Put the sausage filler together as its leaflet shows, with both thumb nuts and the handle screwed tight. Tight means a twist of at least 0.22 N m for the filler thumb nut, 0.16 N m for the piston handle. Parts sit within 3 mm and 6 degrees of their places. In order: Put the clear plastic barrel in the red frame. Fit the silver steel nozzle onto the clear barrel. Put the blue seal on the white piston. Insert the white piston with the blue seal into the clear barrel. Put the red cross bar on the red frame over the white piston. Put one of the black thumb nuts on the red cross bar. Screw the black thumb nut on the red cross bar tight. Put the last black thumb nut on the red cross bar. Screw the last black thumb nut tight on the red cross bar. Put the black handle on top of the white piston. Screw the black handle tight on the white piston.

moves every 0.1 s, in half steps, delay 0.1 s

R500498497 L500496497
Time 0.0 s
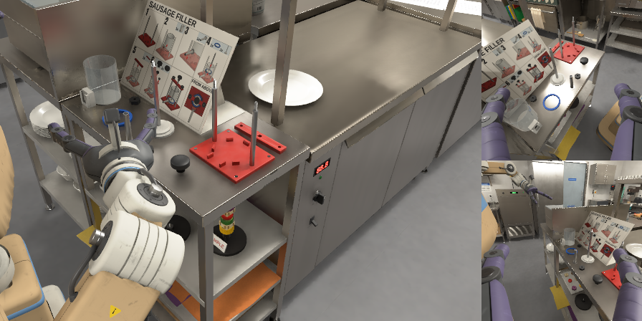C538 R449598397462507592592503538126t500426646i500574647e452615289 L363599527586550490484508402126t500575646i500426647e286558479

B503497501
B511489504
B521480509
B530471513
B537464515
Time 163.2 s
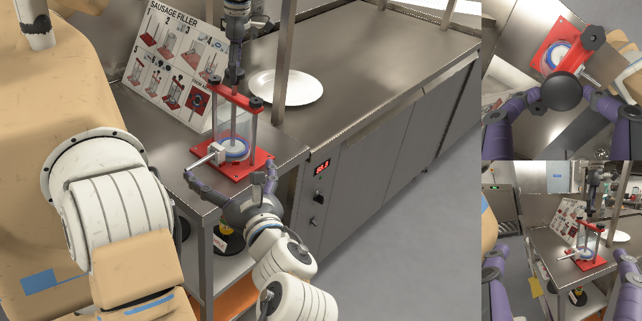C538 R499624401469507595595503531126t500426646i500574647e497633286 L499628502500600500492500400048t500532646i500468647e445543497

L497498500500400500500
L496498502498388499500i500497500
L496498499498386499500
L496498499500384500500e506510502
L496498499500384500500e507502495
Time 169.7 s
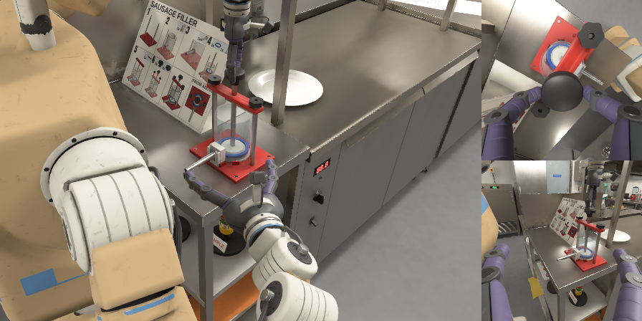C538 R499624401469507595595503531126t500426646i500574647e497633286 L499629502500600500482500402045t500532646i500470646e445543497

L498498499500494500500t500496499i500505499
L496498499501480498500t500501500i500499500
L496498499501462498500t500503500i500497500
L497498500500430500500t500505500i500496500
L497498500500404500500
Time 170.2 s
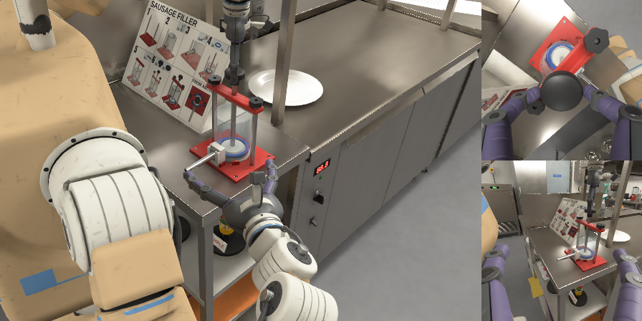C538 R499624401469507595595503531126t500426646i500574647e497633286 L499629502500600500512500401051t500535646i500467647e445544499

L497498500500392500500i500497500
L496498499500392500500
L496498499500390500500e506512505
L496498499500388500500e504506501
L496498499500392500500e504502498
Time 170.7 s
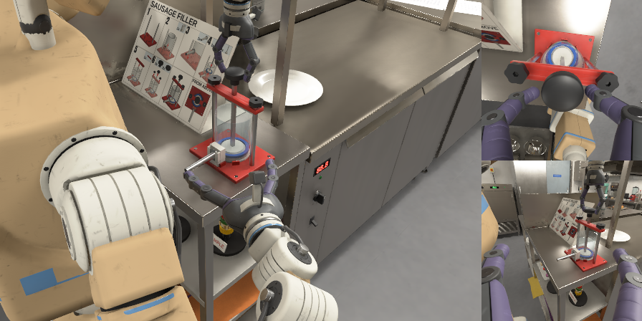C538 R499624401469507595595503531126t500426646i500574647e497633286 L499629502500600500586500449056t500537646i500464646e445547501

L496498499500392500500e503500497
L497498500500390500500
L498498499500390500500e504500495
L496498499500388500500
L496496499500400500500e501498496
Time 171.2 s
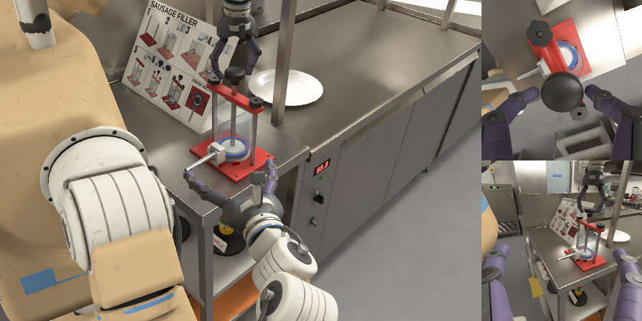C538 R499624401469507595595503531126t500426646i500574647e497633286 L499629502499600500588500547056t500537646i500464646e446548501

L497498500500436500500
L497498500500474500500
hold
L496498499
hold
Lt500494500i500506500
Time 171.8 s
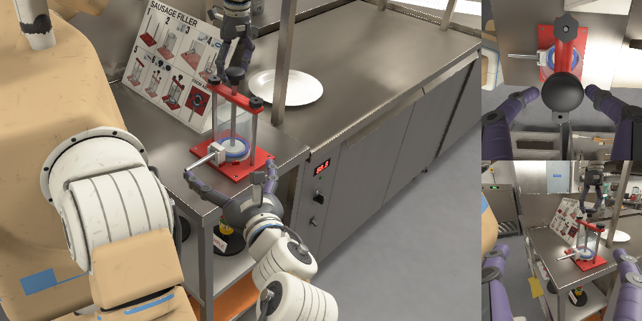C538 R499624401469507595595503531126t500426646i500574647e497633286 L499629502500600500564500577056t500537646i500464646e445547501

L497498500500504500500t500488500i500512500
L497498500500508500500t500488500i500512500
L496498499500516500500t500499500i500502500
L496498499500530500500t500491497i500514496
L496498499500562500500t500482494i500526491
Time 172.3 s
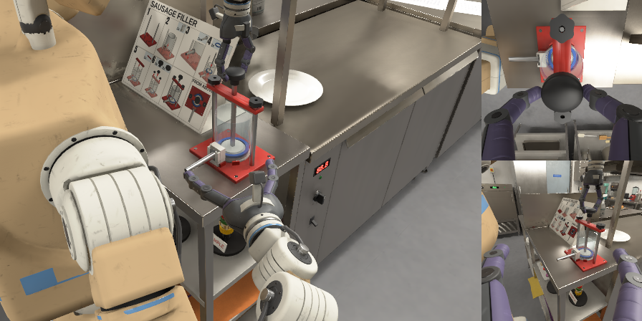C538 R499625401469507595595503531126t500426646i500574647e497633286 L499628502499600500571500571047t500533647i500469647e445547500

L496498499500590500500t500477492i500531488
L497498497500604500500t500478493
L497498497500610500500t500476492i500532488
L496498499500612500500t500476493e501500498
L496496499498610499500e503508505
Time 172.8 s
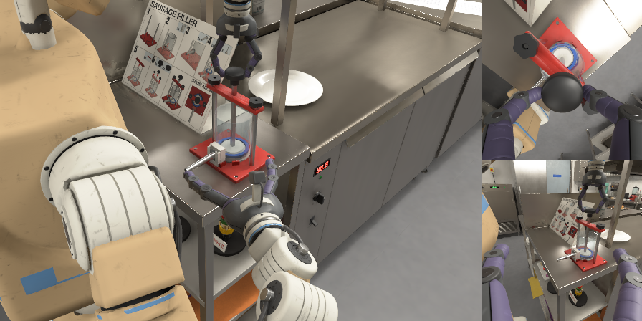C538 R499624401469507595595503531126t500426646i500574647e497633286 L499629502499600500600501491044t500531646i500471646e445544498

L496498499500606500500
L496498499500606500500e504504498
L496496499500594500500
L496498499500580500500e504504498
L494498498500562500500
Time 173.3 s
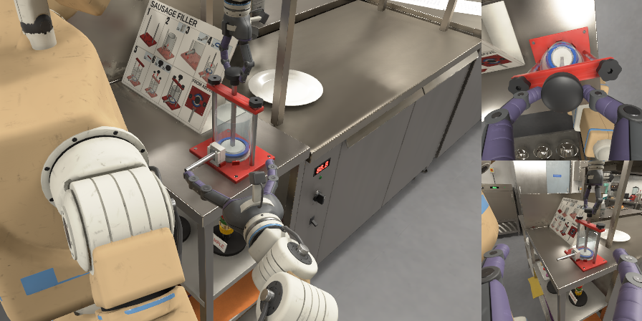C538 R499625401469507595595503531126t500426646i500574647e497633286 L500629502500600500553500415044t500531646i500470646e445544499

L494498498500548500500
L493498499500526500500e506506500
hold
L494498500499502502500
hold
